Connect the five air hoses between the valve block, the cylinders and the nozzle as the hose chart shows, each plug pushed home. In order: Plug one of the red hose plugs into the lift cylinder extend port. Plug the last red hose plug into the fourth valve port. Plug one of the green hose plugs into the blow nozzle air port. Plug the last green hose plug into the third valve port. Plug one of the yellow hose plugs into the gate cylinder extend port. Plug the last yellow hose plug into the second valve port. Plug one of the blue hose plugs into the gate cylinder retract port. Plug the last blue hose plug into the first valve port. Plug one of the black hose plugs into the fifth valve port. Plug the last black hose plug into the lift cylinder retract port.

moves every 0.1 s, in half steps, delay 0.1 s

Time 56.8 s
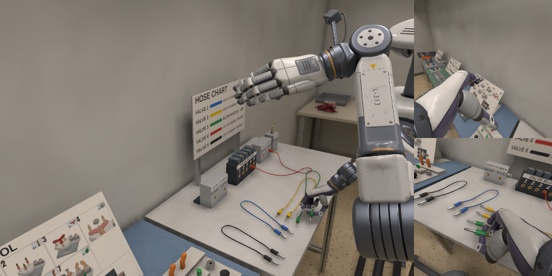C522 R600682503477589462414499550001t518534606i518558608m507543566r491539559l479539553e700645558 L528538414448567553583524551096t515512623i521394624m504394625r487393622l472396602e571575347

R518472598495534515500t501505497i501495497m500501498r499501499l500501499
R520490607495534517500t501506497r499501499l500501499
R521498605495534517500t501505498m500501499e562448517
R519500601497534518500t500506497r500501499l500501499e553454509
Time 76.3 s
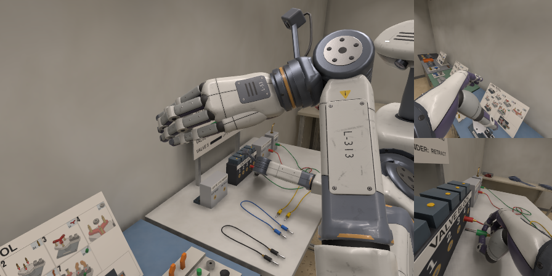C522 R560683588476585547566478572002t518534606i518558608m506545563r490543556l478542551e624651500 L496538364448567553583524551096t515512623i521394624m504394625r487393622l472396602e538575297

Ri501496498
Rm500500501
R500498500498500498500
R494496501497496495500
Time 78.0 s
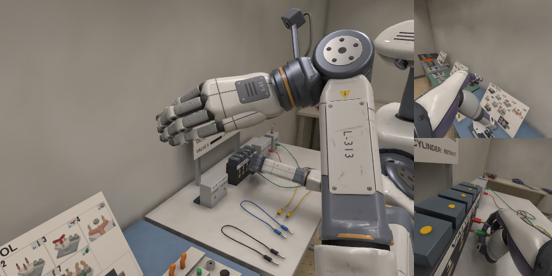C522 R555683590478587544562477575002t518534606i519558608m506545563r490543557l478542552e619648503 L496538364448567553583524551096t515512623i521394624m504394625r487393622l472396602e538575297

R491500505m500500499r500500499l500500499
R487500506t502512494i502489494
R481500507t502514492i502487492
R476498510t503516491i503485491
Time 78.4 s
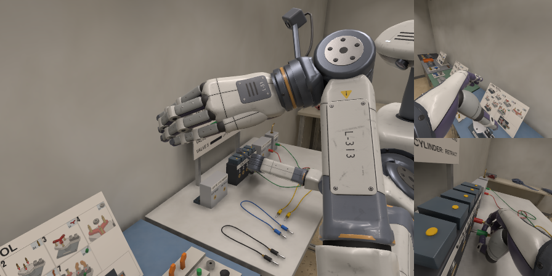C522 R554683591479587544562477575001t517535606i519558608m506545563r490542556l478542551e617647503 L496538364448567553583524551096t515512623i521394624m504394625r487393622l472396602e538575297

R478500510t503518489i504483490
R474498510t504520488i504481488
R469498513t505522486i505479486
R465498516
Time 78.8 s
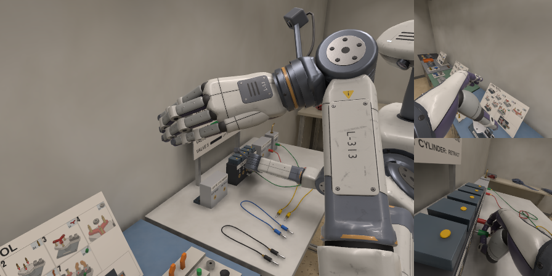C522 R551683592479587544562477575000t515536605i518558607m506545563r490542556l478542551e614645504 L497538364448567553583524551096t515512623i521394624m504394625r487393622l472396602e538575297

R465498516t506521487
R474498510
hold
hold
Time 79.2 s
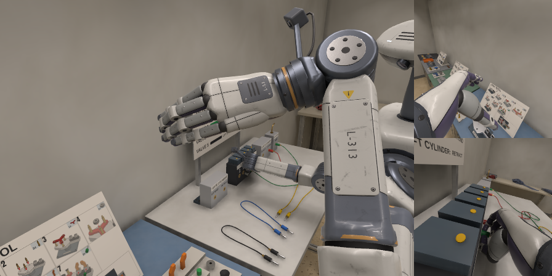C522 R549683594479587544562477575000t514537605i518558608m506545563r490542556l478542551e611643505 L497538364448567553583524551096t515512623i521394624m504394625r487393622l472396602e538575297

hold
R494500501
R507502497
R509502497
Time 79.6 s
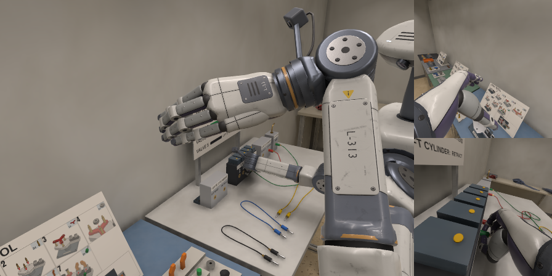C522 R549683593478587545562477575000t515536605i518558608m506545563r490542556l478542551e612643505 L497538364448567553583524551096t515512623i521394624m504394625r487393622l472396602e538575297

R505502497
hold
hold
R500500500
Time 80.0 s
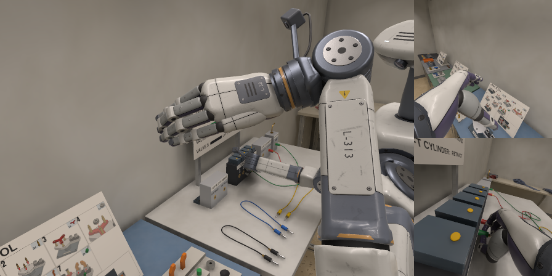C522 R549683593478587544561477576000t516536606i518558608m506545563r490542556l478542551e613644505 L496538364448567553583524551096t515512623i521394624m504394625r487393622l472396602e538575297

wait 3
Rt503518488i504482488
R504500501t501508496i501492496
R504502501t500499500i500501500
Rt501497501i500503500
Rt500495501i499504500
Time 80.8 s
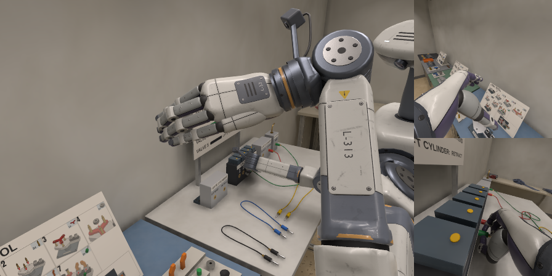C522 R550683593478587544562477575002t516535606i518559608m506545563r490542556l478542551e613644505 L496538364448567553583524551096t515512623i521394624m504394625r487393622l472396602e538575297

Rt500494502i499505500m500499504r500500503l500499503
Rt501496500m500498507r500499504
R500500500t502499499m500498507r500497504l501498506
Ri499503500m500500506r500499505
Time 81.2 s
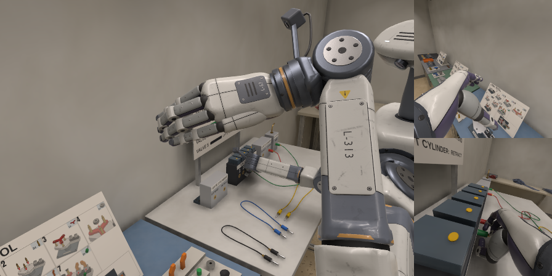C522 R550683593478587544562477575009t516529607i518563607m506543568r490542559l478541554e613644505 L496538364448567553583524551096t515512623i521394624m504394625r487393622l472396602e538575297

Rm500501505r500499505l500500503
R500498502t500501500i500502500m500500502r500500504l500500502
R504482499m500500502l500500502
R509458495500498502500
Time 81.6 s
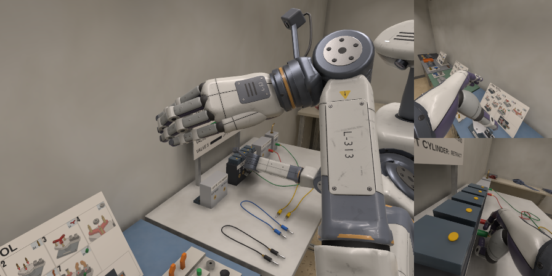C522 R550683593479587544562477575009t518529606i518565607m506543573r490540565l478540558e613644505 L496538364448567553583524551096t515512623i521394624m504394625r487393622l472396602e538575297

R515442493497484504500i500499500r500500501
R522438492495466505500
R533446487495452507500
R544458479491442507500e621516515
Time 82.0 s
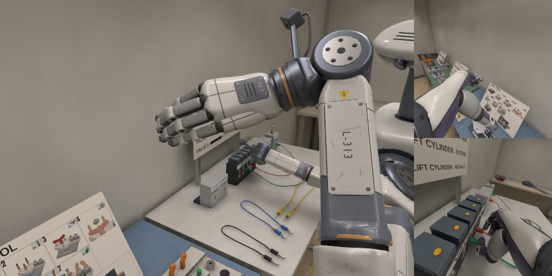C522 R553671591469587538549480585009t518530606i518565607m506543574r490540566l479539559e622648505 L496538364448567553583524551096t515512623i521394624m504394625r487393622l472396602e538575297

R546476467489440504500e627504518
R544488455487438502500
R538500444487438504500
R535504435489438506500
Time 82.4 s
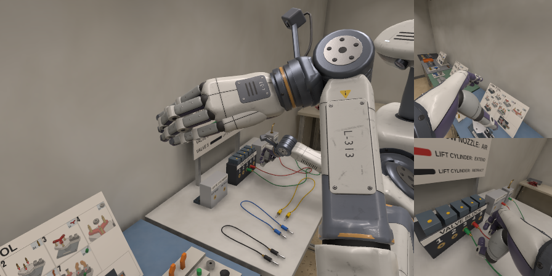C522 R562666582455588514508488599009t518530606i518565607m506543574r490540566l479539559e647649508 L496538365448567553583524551096t515512623i521394624m504394625r487393622l472396602e538575297

R533508427488440508500
R532510420488440510500
R533512416488442512500
R532514410488444512500e599436517
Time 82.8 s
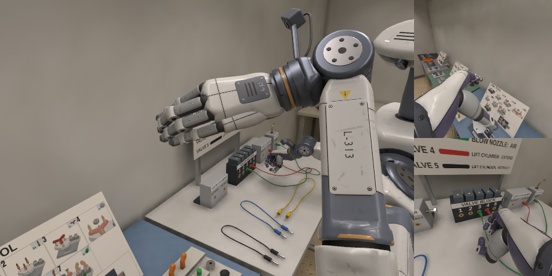C522 R569668565450586486465495593009t517530606i518565607m506543574r490540566l479539559e672643509 L496538364448567553583524551096t515512623i521394624m504394625r487393622l472396602e538575297

R533516404488448512500
R531516402488454510500
R531516402489460506500
R531518404491466505500
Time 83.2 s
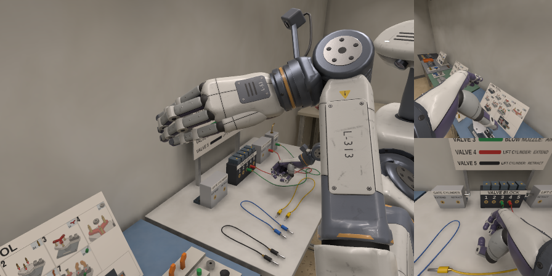C522 R576670543454580462434497575009t517530606i518565607m506543574r490540566l479539559e689630512 L496538365448567553583524551096t515512623i521394624m504394625r487393622l472396602e538575297

R531522404491472503500
R528526405494476501500
R521538424496484501500
R515550448496490499500
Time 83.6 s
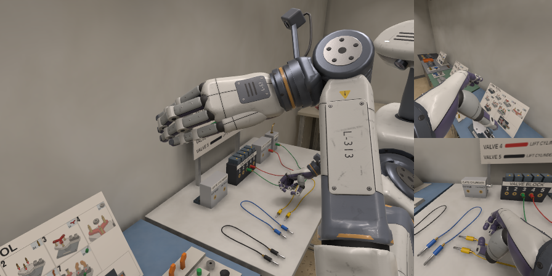C522 R582675523461578450420499561009t517530606i518565607m506543574r490540566l479539559e698624509 L496538364448567553583524551096t515512623i521394624m504394625r487393622l472396602e538575297

R508548475498494500500
R501540494
R500526500
hold
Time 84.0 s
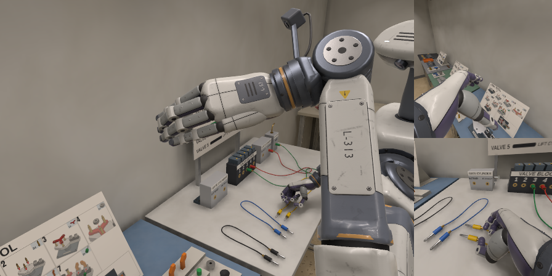C522 R583684518463577448418499558009t517530606i518565607m506543574r490540566l479539559e698627506 L496538365448567553583524551096t515512623i521394624m504394625r487393622l472396602e538575297

hold
R500500500
hold
R496508487507502493500
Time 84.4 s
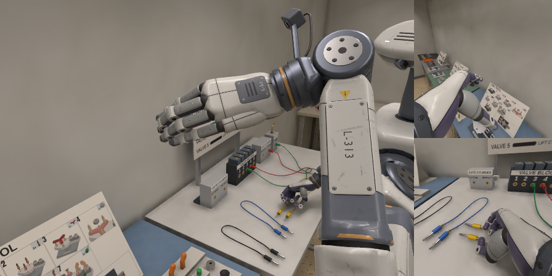C522 R584685518463577448418500558009t517530606i518565607m506543574r490540566l479539559e698627506 L496538364448567553583524551096t515512623i521394624m504394625r487393622l472396602e538575297

R493514470519504485500
R490520466526506480500
R488524474526506480500
R490522486518504487500
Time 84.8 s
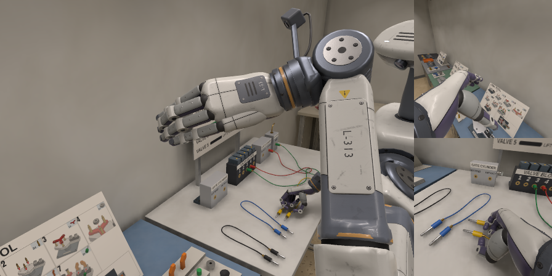C522 R582689513470587460420501560009t517530606i518565607m506543574r490540566l479539559e696633500 L496538365448567553583524551096t515512623i521394624m504394625r487393622l472396602e538575297

R497516495
R509512495
R518512491
R514510490
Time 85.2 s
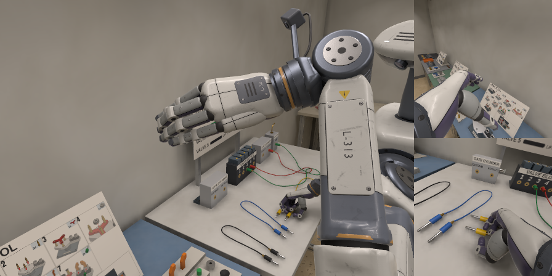C522 R583692511473590465421500561008t517530606i518564607m506543574r490540566l479539559e694638494 L496538365448567553583524551096t515512623i521394624m504394625r487393622l472396602e538575297

R505506495t500503500i500497500
R500504500t500504500i500495500
R498504502
Ri501495500
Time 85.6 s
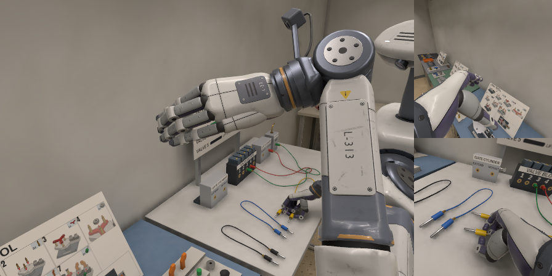C522 R584693510473590466421500561004t518533606i518561607m506543574r490540566l479539559e696637493 L496538364448567553583524551096t515512623i521394624m504394625r487393622l472396602e538575297

R498504502t500498500i500500501
Rt500500499i501498499m500501499r500500499
Rt500505497i501496497m500500497r500500497l500500498
R500504500t500508496i501493496m500500497l501500497
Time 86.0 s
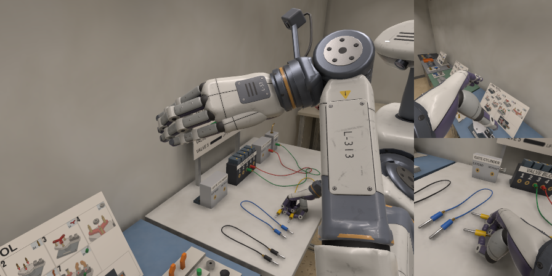C522 R583693511473590465421500561004t518532605i519559607m506544573r490540565l479539559e695637493 L496538364448567553583524551096t515512623i521394624m504394625r487393622l472396602e538575297

Rt500506498i500494498m500500497r500500497
Rt500506498m500500497r500500497l501501498
Ri501494498m500500497r500500497l500500498e502484527
Rt500508497i501492497m500500497r500500497l500500498e505464556
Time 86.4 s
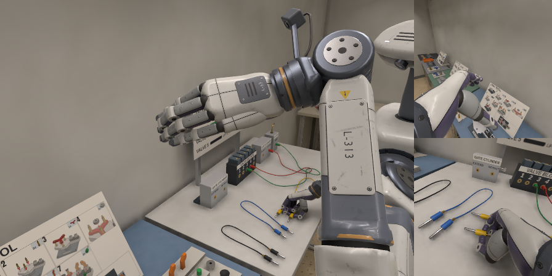C522 R583693511473590465421500561001t518534605i518558607m506543569r490540562l479540556e695637493 L496538364448567553583524551096t515512623i521394624m504394625r487393622l472396602e538575297

Rm500500497r500500497l500500498e502454571
Re498454569
Rt501509496m500500497r500501498l500501498e493454566
Re488456561
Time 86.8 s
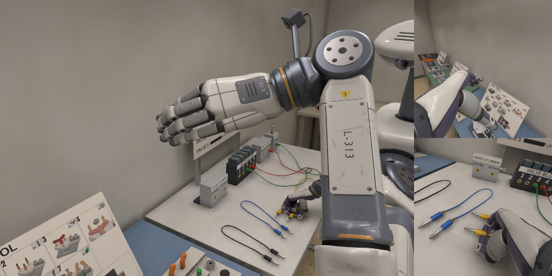C522 R583693511473590466421500561001t518534606i518558607m506543566r491540559l479540553e696629506 L496538364448567553583524551096t515512623i521394624m504394625r487393622l472396602e538575297

Re487460555
Rm500501498r499501499l500501498e483464550
Re482464548
Re480466543
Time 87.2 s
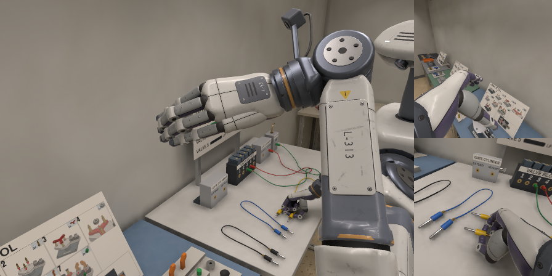C522 R583693511473590466421500561001t518534606i518558607m506544563r490541557l478541551e693620517 L496538364448567553583524551096t515512623i521394624m504394625r487393622l472396602e538575297

Rm500501500r500501499e479468539
Re477468537
Re478472533
Re479474529
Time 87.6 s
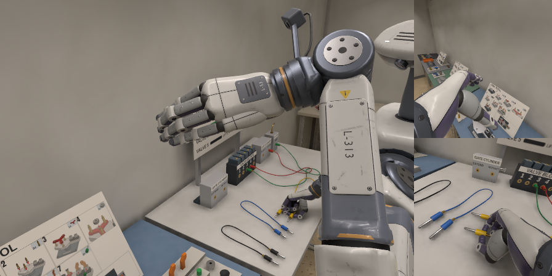C522 R583693511473590466421500561002t518534606i518558607m506545563r490542556l478542551e689613526 L496538364448567553583524551096t515512623i521394624m504394625r487393622l472396602e538575297

Re477476527
Re478478525
Re478480523
R500500500e480478521
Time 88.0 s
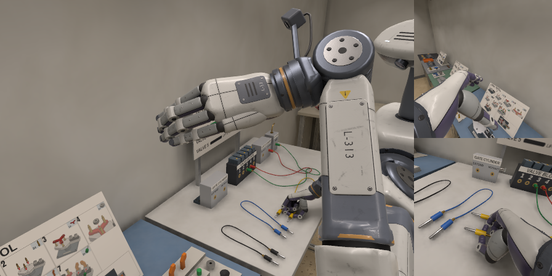C522 R583693511473590466421500561002t518534606i518558607m506545563r490542556l478542551e685608532 L496538364448567553583524551096t515512623i521394624m504394625r487393622l472396602e538575297

R500480500500502500500e491474517
R500456500500508502500t500507497i501493497r500501500
R496442499499526508500t500504498i501496498
R486438498499544518500t500503499i501497499
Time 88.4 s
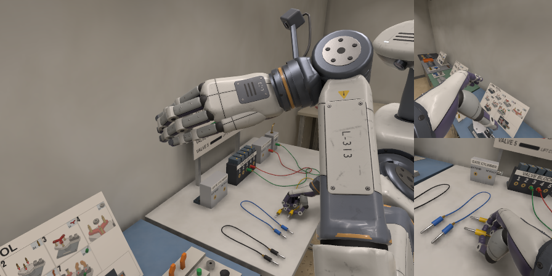C522 R583687511470590467424499565002t518534606i518558607m506545563r490543556l478542551e683602535 L496538365448567553583524551096t515512623i521394624m504394625r487393622l472396602e538575297

R467452501499552528500t500504498i501496498
R447468503501552533500t500505498
R428482504502554525500t501506497i501494497e465616455
R416490504504558515500t501507497i501493497e433638442
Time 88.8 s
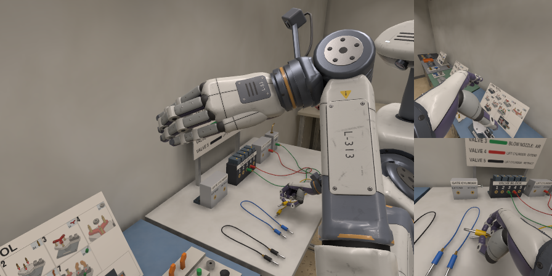C522 R574677512444581483455487588002t518534606i519558608m506545563r490543556l478542551e684611531 L496538364448567553583524551096t515512623i521394624m504394625r487393622l472396602e538575297

R406494502505562507500t501508496i501492496e401648426
R404498502506562503500t501509496i501492496e375642412
R400500501506562501500e356620406
R400504503506562499500t501510495i502491496e340592406
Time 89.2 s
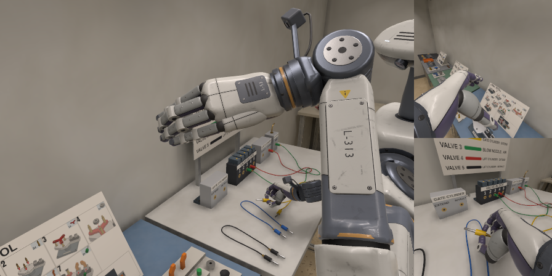C522 R555676514438578512498483599002t518534606i518558607m506545563r490543556l478542551e666640516 L496538365448567553583524551096t515512623i521394624m504394625r487393622l472396602e538575297

R400504505503560494500e329558410
R403504508500560488500e323528417
R409506511495558481500
R414512514492554478500
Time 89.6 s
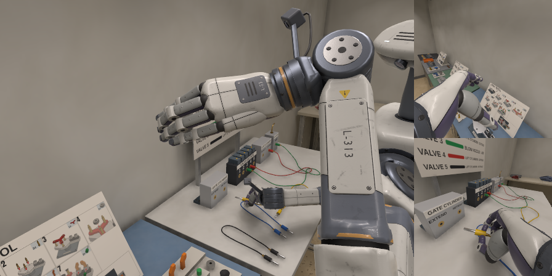C522 R535677517454580538540481590002t518534606i519558608m506545563r490543556l478542551e631653497 L496538365448567553583524551096t515512623i521394624m504394625r487393622l472396602e538575297

R426518518495546483500e358458453
R442524520497536491500e388448481
R460522522499520496500e429454502
R475518518e460468511
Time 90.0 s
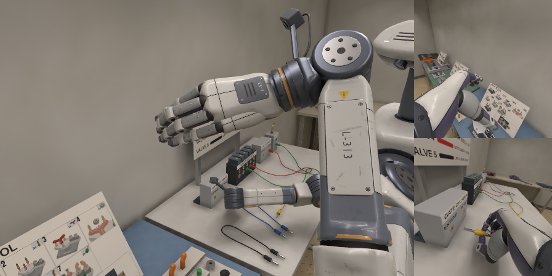C522 R521681521476585546564478574002t518534606i519558608m506545563r490543556l478542551e601646487 L496538364448567553583524551096t515512623i521394624m504394625r487393622l472396602e538575297

R488510510500500500500e484486511
Rt501508496i500493496
R500500500t501506498i500495498
Rt501505498i500496498
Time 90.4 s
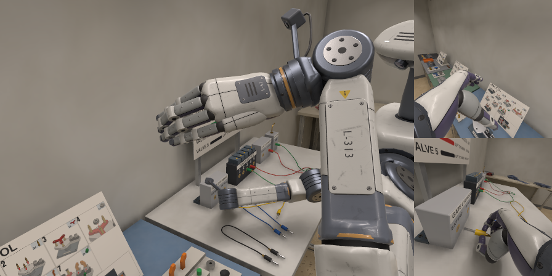C522 R519683523477585546564478573002t518534606i518558608m506545563r490543556l478542551e595641489 L496538365448567553583524551096t515512623i521394624m504394625r487393622l472396602e538575297

Rl500500501
hold
R498500502498498500500m500500501
R493498505499492496500
